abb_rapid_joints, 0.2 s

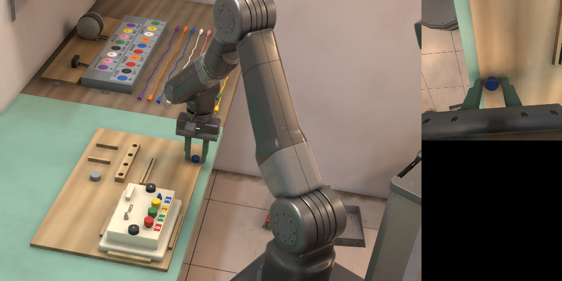R joints 16 47 88 0 45 44, 522 -201 27, 0 0 -100, 87 50 0, 33. Torso joints 452. Base. Camera -423 990 1107, 50 -66 -56, -76 -64 8
MoveAbsJ [16.1,47.0,88.1,0.1,44.9,43.8], vmax, fine, tool0;
g_MoveTo 33.5;
Set_torso [452.3];
Set_base [0.0,0.0,0.0];

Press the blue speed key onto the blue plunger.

MoveAbsJ [16.2,47.2,87.9,0.2,45.0,43.7], vmax, fine, tool0;
g_MoveTo 0.5;
Set_base [-0.1,0.1,0.0];
